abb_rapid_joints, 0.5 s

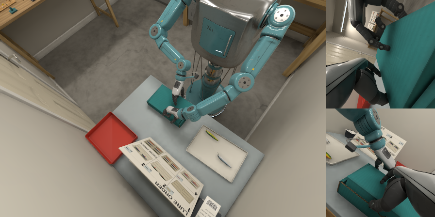R joints 55 19 -86 98 10 -67 88, 475 18 79, 11 22 -97, 99 7 13, 36, tips 16 14 124, 15 87 125, 6 44 74. L joints 60 10 -67 39 108 -40 -101, 612 36 53, 42 -16 -89, 1 98 -18, 35, tips 12 -12 124, 15 -81 125, 6 -44 69. Torso joints 406. Base. Camera 828 323 1005, -24 -34 -91, -66 74 -11
T_ROB_R: MoveAbsJ [55.5,19.4,-85.9,98.1,10.2,-66.9,88.3], vmax, fine, tool0;
T_ROB_R: g_MoveTo 36.4;
T_ROB_R: Set_thumb [16.3,14.2,124.5];
T_ROB_R: Set_index [15.2,87.5,125.3];
T_ROB_R: Set_middle [6.4,43.8,74.1];
T_ROB_L: MoveAbsJ [59.8,10.2,-67.1,38.7,107.7,-40.1,-100.9], vmax, fine, tool0;
T_ROB_L: g_MoveTo 35.0;
T_ROB_L: Set_thumb [11.7,-12.4,124.1];
T_ROB_L: Set_index [15.1,-80.8,125.4];
T_ROB_L: Set_middle [6.3,-43.9,68.6];
Set_torso [405.6];
Set_base [0.0,0.0,0.0];

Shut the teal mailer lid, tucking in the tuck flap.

T_ROB_R: MoveAbsJ [58.9,16.9,-82.7,91.2,30.0,-67.7,79.3], vmax, fine, tool0;
T_ROB_R: g_MoveTo 41.8;
T_ROB_R: Set_thumb [15.6,8.1,124.4];
T_ROB_R: Set_index [15.3,85.8,125.5];
T_ROB_R: Set_middle [6.4,43.8,73.4];
T_ROB_L: MoveAbsJ [61.5,9.8,-66.9,38.1,107.4,-41.4,-99.6], vmax, fine, tool0;
T_ROB_L: g_MoveTo 45.1;
T_ROB_L: Set_thumb [14.6,-6.1,124.1];
T_ROB_L: Set_index [14.8,-87.8,125.5];
T_ROB_L: Set_middle [6.3,-43.9,70.5];
Set_base [-0.1,0.0,0.0];
